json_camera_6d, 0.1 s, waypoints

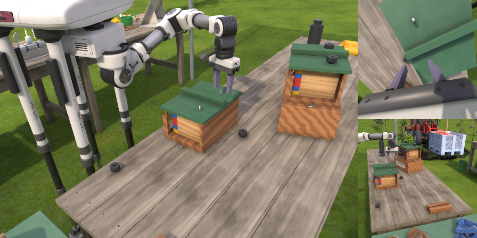R 167 -122 1045, 4 85 53, -63 -39 67, 54. Base. Camera 672, -5 -85 -53
{"arm": {"position": [0.167, -0.122, 1.045], "rotation": [-0.777, 0.361, -0.516, -0.629, -0.391, 0.672], "gripper": 0.054}, "base": [0.000, 0.000, 0.000]}

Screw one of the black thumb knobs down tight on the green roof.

{"arm": {"position": [0.198, -0.120, 1.038], "rotation": [-0.344, 0.509, -0.789, -0.938, -0.148, 0.313], "gripper": 0.054}, "base": [0.000, -0.001, 0.001]}
